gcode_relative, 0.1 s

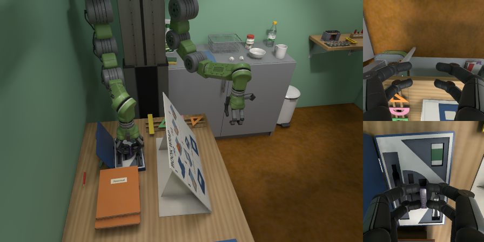R 533 -107 886, 0 0 -100, -4 100 0, 8, tips 18 -13 130, 18 12 130, -18 12 130, -18 -12 131. L 451 388 942, 0 -1 -100, 100 0 0, 42, tips 18 29 131, 18 -29 131, -18 -29 131, -18 29 130. Base. Camera 1358 -29 1703, -77 14 -63, 16 99 2

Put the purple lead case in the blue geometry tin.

T1 G91 G1 X-0.7 Y0.0 Z-0.6 A0.0 B0.0 C0.0 S0.0
T2 G91 G1 X0.0 Y0.0 Z0.0 A0.0 B0.0 C0.0 S42.6
